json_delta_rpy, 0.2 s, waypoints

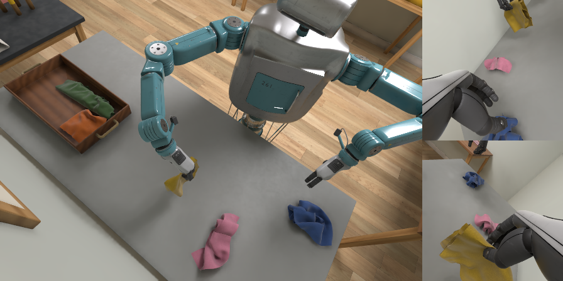R 576 -247 1014, 0 0 -100, 37 93 0, 1, tips 15 41 123, 21 57 125, 4 57 124. L 438 224 1012, 0 1 -100, -81 58 1, 34, tips 15 -23 125, 21 -72 126, 4 -71 125. Base. Camera 854 -157 1792, -49 -4 -87, -29 95 12

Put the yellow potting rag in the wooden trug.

{"right": {"position": {"x": 10.8, "y": -2.9, "z": 19.0}, "rotation": {"roll": -0.2, "pitch": -0.5, "yaw": -2.0}, "grip": 0.00, "thumb": {"thumb_x": 0.9, "thumb_y": 10.1, "thumb_z": -4.0}, "index": {"index_x": -1.0, "index_y": -7.0, "index_z": -2.4}, "middle": {"middle_x": 0.1, "middle_y": -2.8, "middle_z": -1.1}}, "left": {"position": {"x": 0.0, "y": 0.1, "z": -0.1}, "thumb": {"thumb_x": 0.1, "thumb_y": 0.2, "thumb_z": 0.0}}}
